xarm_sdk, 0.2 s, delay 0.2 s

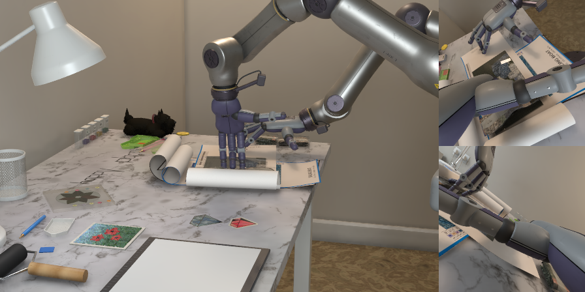R 640 167 725, 32 29 -90, 69 58 43, 99, tips 134 1 35, 29 117 137, 5 117 137, -21 151 116. L 514 394 794, -41 34 -84, -55 64 53, 88, tips 131 6 48, 28 -115 137, 5 -82 138, -18 -116 134. Camera -645 1591 1284, 69 -68 -26, -70 -71 0
right.set_servo_cartesian([640.5, 167.1, 724.9, 154.2, -0.6, 130.6])
right.set_gripper_position(798)
right.move_thumb(134.1, 1.0, 34.8)
right.move_index(28.6, 116.6, 136.7)
right.move_middle(5.5, 116.6, 136.6)
right.move_ring(-21.2, 150.7, 116.2)
left.set_servo_cartesian([513.8, 394.3, 793.8, 147.8, -4.3, -136.7])
left.set_gripper_position(705)
left.move_thumb(130.9, 5.6, 48.3)
left.move_index(28.4, -115.0, 137.2)
left.move_middle(5.5, -81.8, 137.7)
left.move_ring(-17.7, -116.2, 134.0)

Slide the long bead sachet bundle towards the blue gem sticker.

right.set_servo_cartesian([638.6, 166.4, 718.9, 155.6, -0.7, 130.6])
right.set_gripper_position(783)
right.move_index(28.2, 115.2, 137.3)
right.move_middle(5.5, 115.1, 137.6)
right.move_ring(-20.9, 150.5, 116.3)
left.set_servo_cartesian([491.8, 418.6, 792.9, 147.5, -4.5, -136.7])
left.set_gripper_position(657)
left.move_thumb(134.0, -0.4, 34.6)
left.move_index(28.4, -115.1, 137.0)
left.move_middle(5.5, -82.4, 138.0)
left.move_ring(-17.1, -115.5, 134.0)
